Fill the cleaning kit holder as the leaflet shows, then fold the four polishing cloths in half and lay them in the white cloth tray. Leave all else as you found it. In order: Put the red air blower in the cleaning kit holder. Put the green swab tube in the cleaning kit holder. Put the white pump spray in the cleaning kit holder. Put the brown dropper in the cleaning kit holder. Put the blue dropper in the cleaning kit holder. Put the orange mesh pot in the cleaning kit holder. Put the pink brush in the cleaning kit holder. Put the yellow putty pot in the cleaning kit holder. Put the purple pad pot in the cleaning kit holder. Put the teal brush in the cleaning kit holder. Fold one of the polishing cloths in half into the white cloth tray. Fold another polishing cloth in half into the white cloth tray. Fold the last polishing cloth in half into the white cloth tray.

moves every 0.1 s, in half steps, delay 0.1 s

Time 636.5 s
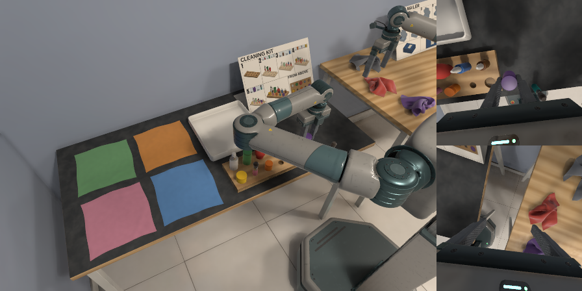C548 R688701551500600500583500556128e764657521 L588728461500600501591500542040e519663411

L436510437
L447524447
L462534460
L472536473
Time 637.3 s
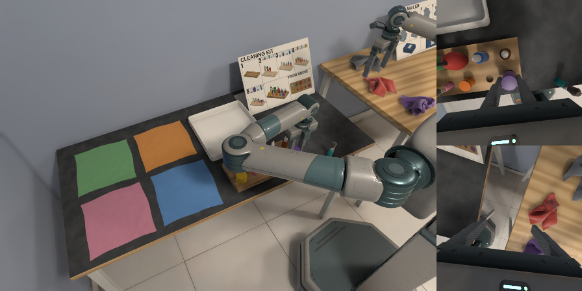C548 R688701552500600500583500556128e764657521 L577734451500600500591500542040e513668396

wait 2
L500500498
L500502498
L502504498
L502508498
L502510498
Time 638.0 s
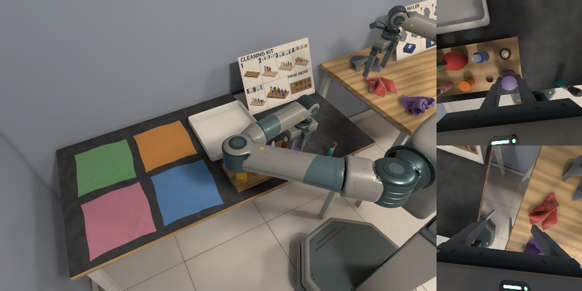C548 R688701551500600500583500556128e764657521 L577735451500600500591500542040e513668396

L500514498
L500516498
L500516498
L500516498
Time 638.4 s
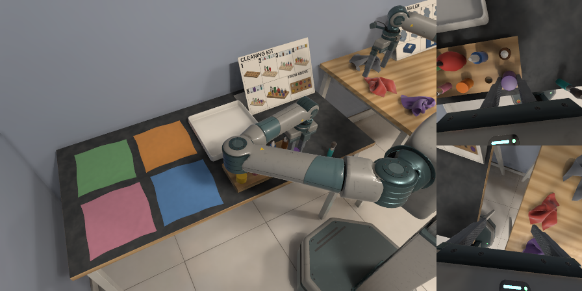C548 R688701552500600500583500556128e764657521 L577738451500600500591500542040e513670396

L500512498
L500508498
hold
hold
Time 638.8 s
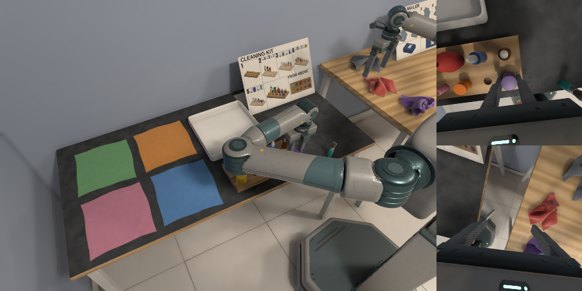C548 R688701551500600500583500556128e764657521 L577740451500600500591500542040e513671396

hold
hold
hold
L500502498
hold
hold
L500502498500500500515
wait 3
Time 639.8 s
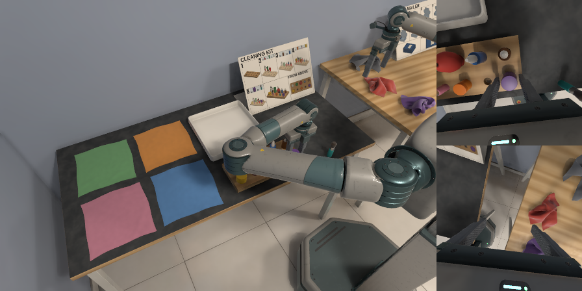C548 R688701552500600500583500556128e764657521 L577740451499600500591501542055e513671396

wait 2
Re496510502 L500484498
L500468498
L500440498
L502416498
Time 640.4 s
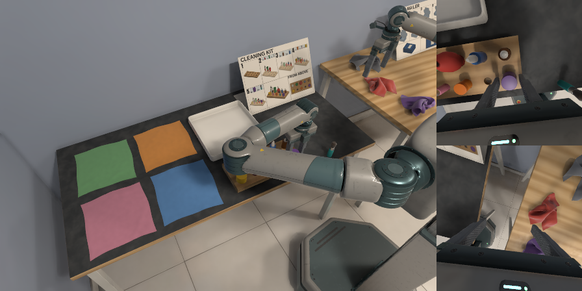C548 R688701551500600500583500556128e763658521 L577737451500600500591500542055e513669396

L512402497
L526398501
L550412505
L573432510500500500503
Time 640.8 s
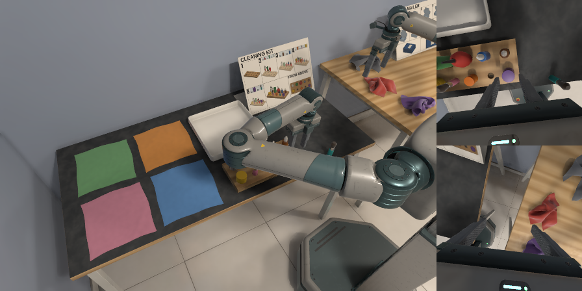C548 R688701551500600500583500556128e763658521 L579723451500600500591500542055e514660400

L599458513e545468596
L617478515e558476611
L629492515e571484620
L631498517e579490620
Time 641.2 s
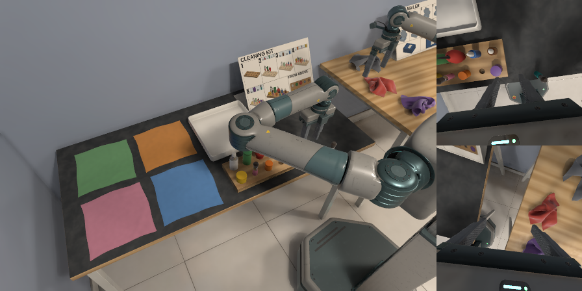C548 R688701552500600500583500556128e763658521 L592716453499600500591500542055e519656411

L625498515500500498500e584492611
L611498514e577492594
L587498509
L560500505
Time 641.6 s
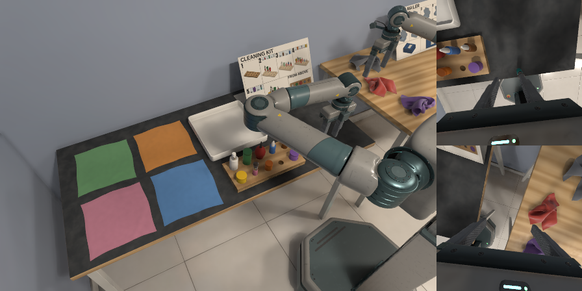C548 R688701552500600500583500556128e763658521 L612716456499600500590501543058e532654430

L534506502
L516514499
L506530498
L502544498
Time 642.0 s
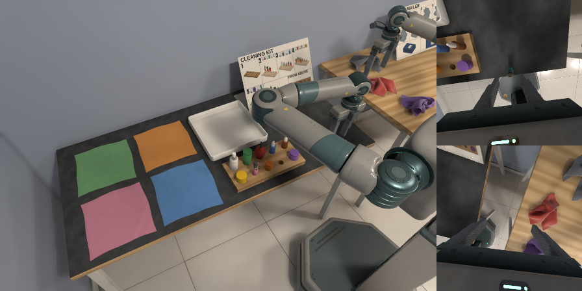C548 R688701552500600500583500556128e763658521 L620717457500600500590500543058e538654436

L500560498
L500570498
L500576496
L500580496
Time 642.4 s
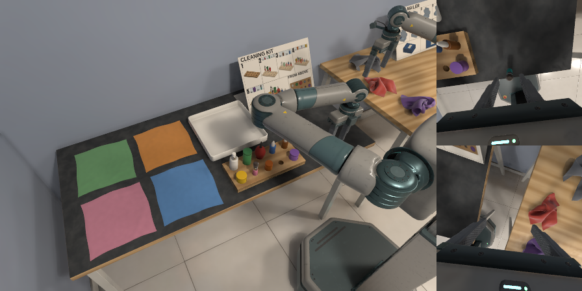C548 R688701552500600500583500556128e763658521 L620725457500600500590500543058e538661436

L500574496
L500566498
L500550498
L500536498
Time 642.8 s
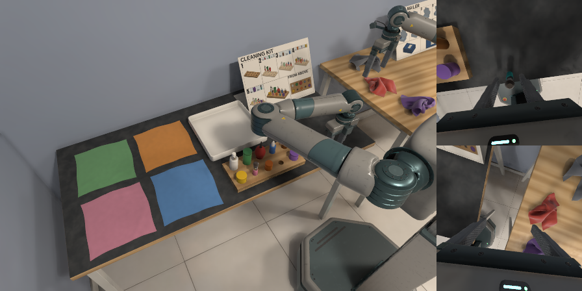C548 R688701552500600500583500556128e763658521 L620737457500600500590500543058e538670436

hold
hold
hold
hold
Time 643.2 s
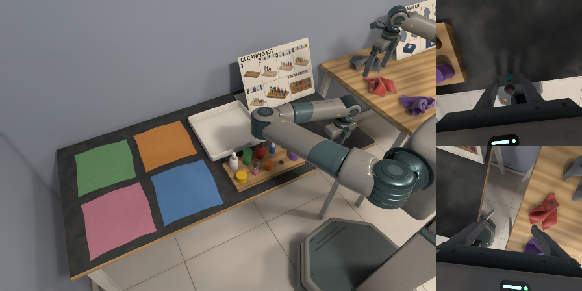C548 R688701552500600500583500556128e763658521 L620742457500600500591500543058e538673435

L500500496500500500495
hold
L500498498500500500495
L500498498
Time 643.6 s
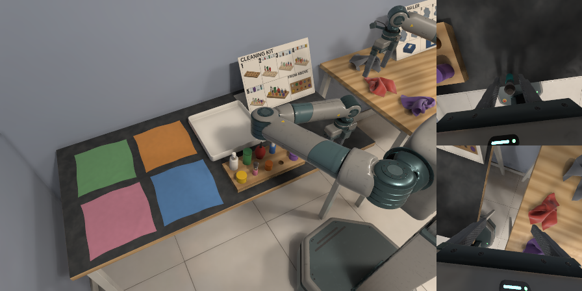C548 R688701552500600500583500556128e763658521 L620742457500600500591500543048e538673435

L500498498500500500495
hold
L500498498500500500495
hold
